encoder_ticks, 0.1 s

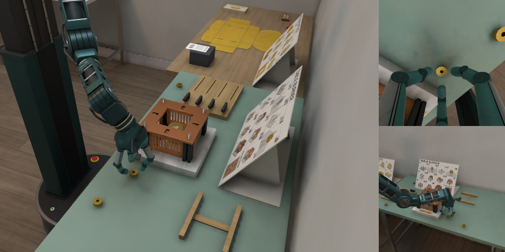R joints 46 29 59 34 -66 118, 469 -315 47, -1 0 -100, -99 -14 0, 42, tips 0 -30 152, 25 15 153, -25 14 153. Torso joints 811. Base. Camera 830 -936 768, -23 75 -62, 94 33 5
2566,2379,2714,2439,1300,3395,42,0,-30,152,25,15,153,-25,14,153,811,0,0,2048

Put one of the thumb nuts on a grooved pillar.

2565,2375,2717,2441,1305,3394,42,0,-30,153,25,15,153,-25,15,153,811,0,0,2048
